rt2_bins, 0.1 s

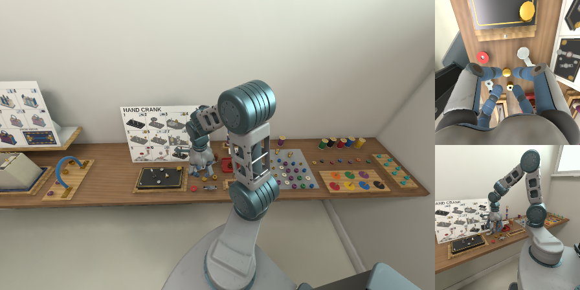R 408 -179 78, 0 0 -100, -2 -100 0, 37, tips 0 -28 157, 28 0 157, 0 28 157, -28 0 157. Base. Head -43 45. Camera -1 107 742, 52 -48 -71, -68 -73 0

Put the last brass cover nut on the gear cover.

0 127 127 128 129 128 130 196 128 128 128 128 128 128 128 128 128 128 128 128 128 128 128 128 128
